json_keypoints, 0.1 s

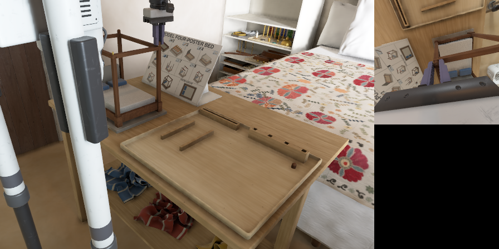R 738 114 315, 0 1 -100, -97 26 0, 14. Base. Camera -175 -510 571, 77 40 -49, 49 -87 5
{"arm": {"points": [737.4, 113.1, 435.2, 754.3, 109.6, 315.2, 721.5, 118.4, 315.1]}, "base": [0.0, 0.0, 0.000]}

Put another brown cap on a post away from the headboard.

{"arm": {"points": [737.4, 113.0, 435.4, 761.6, 107.6, 315.5, 714.3, 120.2, 315.4]}}
